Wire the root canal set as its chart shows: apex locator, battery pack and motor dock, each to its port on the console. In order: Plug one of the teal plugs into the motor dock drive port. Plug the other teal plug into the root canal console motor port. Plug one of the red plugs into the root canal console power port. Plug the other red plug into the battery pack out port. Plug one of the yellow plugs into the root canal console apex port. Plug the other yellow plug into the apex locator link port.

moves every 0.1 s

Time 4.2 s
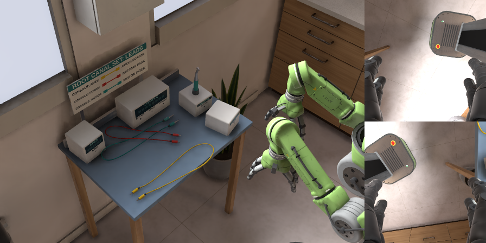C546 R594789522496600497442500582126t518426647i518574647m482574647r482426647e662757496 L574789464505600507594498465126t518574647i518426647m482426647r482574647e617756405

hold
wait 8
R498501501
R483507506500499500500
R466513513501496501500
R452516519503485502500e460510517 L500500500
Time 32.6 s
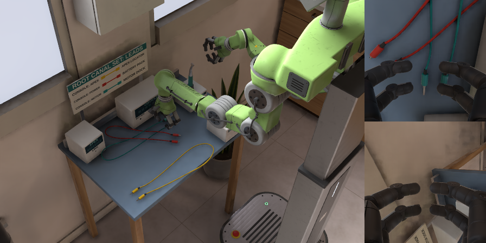C546 R530808660444567549530572437012t518486631i518514631m482514631r482486631e621788580 L481846582500600500435500576034t518525631i518475631m482475631r482525631e536774528

L508526504i500505500m500505500r500495500
L505520499501501500500t500497500i500504500m500504500r500496500
L505514496t500498500
L504510494t500501499i500502499m500502499r500498499
L504509494t500497497i500508496m500508496r500492497
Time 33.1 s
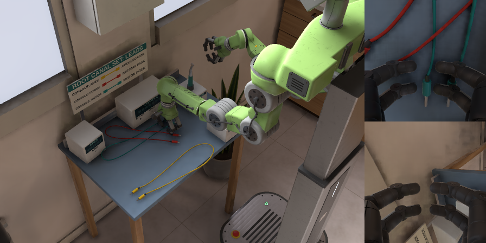C546 R530808660444567549530572437012t518486631i518514631m482514631r482486631e621788580 L483855582500600501436499577024t518520631i518481630m482481631r482519629e537778527

L503508496t500493496i500513494m500513494r500487495
Lt500492497i500512495m500512495r500488496
Lt500502502i500494503m500494503r500507505
Lm500493504r500508506
Lt500505503i500489505m500491505r500509506
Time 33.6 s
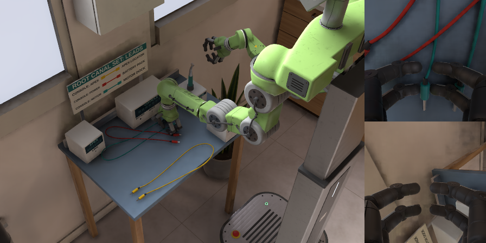C546 R530808660444567549530572437012t518486631i518514631m482514631r482486631e621788580 L484857582500600501436500577016t518517629i518486629m482484629r482516629e537778527

Li500493503m500494503r500506503
Li500495502r500505502
L502500498i500496502r500505502
L501497499
L500495499
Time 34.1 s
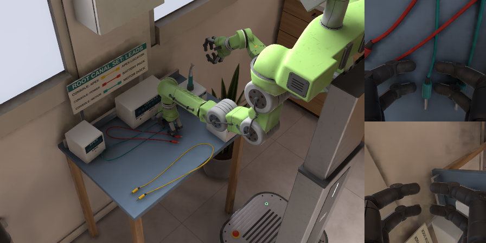C546 R530808660444567549530572437012t518486631i518514631m482514631r482486631e621788580 L484856581500600500436500577025t518520631i518479632m482479632r482521632e537778527

L500493498t500499500i500499500m500501500r500501501
L498494497i500502499m500502499r500497499
L496496495i500503499
L496500496r500497498
L498503497
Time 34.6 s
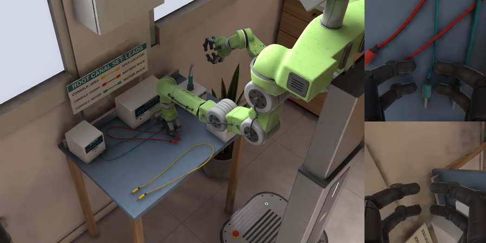C546 R530808660444567549530572437012t518486631i518514631m482514631r482486631e621788580 L483854580500600500436500577023t518519631i518480631m482480631r482520631e537778526

L499504498
hold
hold
Lt500501500i500501499m500501500
Lt500496500i500506499m500505500r500495500
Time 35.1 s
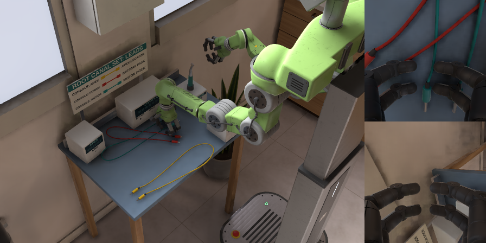C546 R530808660444567549530572437012t518486631i518514631m482514631r482486631e621788580 L482856580500600500436500577022t518519631i518481631m482481631r482519630e536778526

Lm500505500
Lt500496500i500505500m500505500r500495500
Lt500497500i500505500m500505500r500495500
Lt500497500i500505500m500505500r500495500
Lt500497500i500505500m500505500r500498500
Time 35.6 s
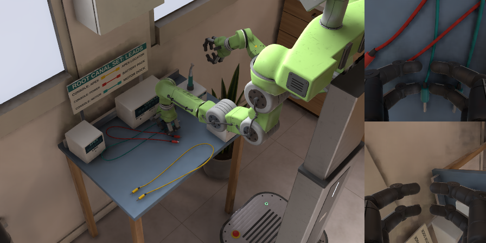C546 R530808660444567549530572437012t518486631i518514631m482514631r482486631e621788580 L482855580500600500436500577009t518513631i518489630m482487631r482513631e536778526

Lt500496500i500505500m500500499r500501500
Lt500496500i500505500
Lt500496500i500505500
Lt500496500i500505500
Lt500495500i500505500
